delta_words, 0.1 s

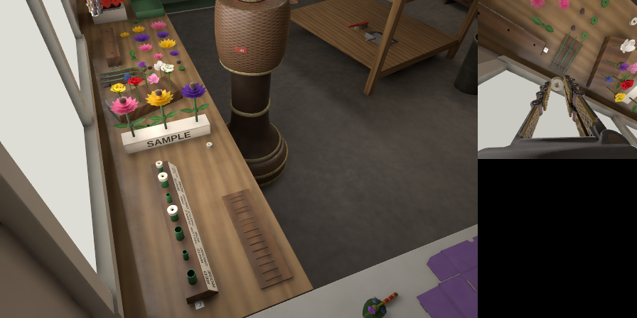R -613 591 1425, -6 99 -8, 79 0 -61, 29. Base. Camera 1772, 0 73 68, 100 0 0

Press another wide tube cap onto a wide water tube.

R away 1 close 8 B529524500
